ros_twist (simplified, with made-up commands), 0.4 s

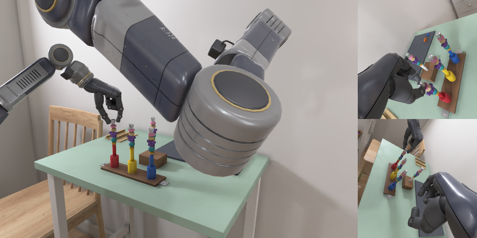R 359 -301 242, 6 16 -98, 34 92 17, 14, tips 17 27 106, 17 67 108, 6 44 74, -10 40 66, -21 39 59. L 380 17 172, 11 -9 -99, -66 73 -14, 6, tips 15 -33 125, 16 -62 125, 7 -45 62, -10 -43 56, -22 -41 51. Base. Camera -215 -558 391, 84 47 -26, 49 -87 2

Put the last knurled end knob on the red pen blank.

right_twist: {linear: {x: -0.001, y: 0.000, z: 0.000}, angular: {x: 0.00, y: 0.00, z: 0.00}}
right_gripper: {position: 0.014}
right_thumb: {thumb_x: 0.000, thumb_y: 0.000, thumb_z: 0.000}
right_index: {index_x: 0.000, index_y: 0.000, index_z: 0.000}
right_middle: {middle_x: 0.000, middle_y: 0.000, middle_z: 0.000}
right_ring: {ring_x: 0.000, ring_y: 0.000, ring_z: 0.000}
right_little: {little_x: 0.000, little_y: 0.000, little_z: 0.000}
left_twist: {linear: {x: -0.009, y: 0.005, z: -0.004}, angular: {x: -0.30, y: -0.33, z: 0.87}}
left_gripper: {position: 0.025}
left_thumb: {thumb_x: 0.000, thumb_y: 0.034, thumb_z: -0.002}
left_index: {index_x: 0.000, index_y: -0.025, index_z: 0.000}
left_middle: {middle_x: 0.000, middle_y: 0.002, middle_z: 0.014}
left_ring: {ring_x: 0.000, ring_y: 0.005, ring_z: 0.015}
left_little: {little_x: 0.000, little_y: 0.003, little_z: 0.011}
cmd_vel: {linear: {x: 0.000, y: 0.000}, angular: {z: 0.000}}
